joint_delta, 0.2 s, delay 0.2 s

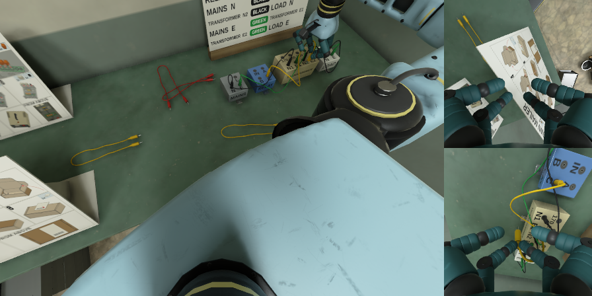R joints 80 109 -83 101 85 -88 -4, 298 -603 184, -4 -13 -99, 100 -6 -3, 33, tips 19 -24 109, 19 24 109, -19 9 129, -19 -8 129. L joints 98 64 -75 97 97 -112 -13, 460 330 328, -1 0 -100, -67 74 0, 32, tips 19 24 109, 19 -24 109, -19 -17 131, -19 17 131. Torso joints 767. Base. Head -40 68. Camera 95 -37 592, 29 -24 -93, -64 -76 0

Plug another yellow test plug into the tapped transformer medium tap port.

R462217530194354464705500i500500500m500486492r500515493 L500502501502501500501499t500500500i500500500m500500500r500500500 B500500500
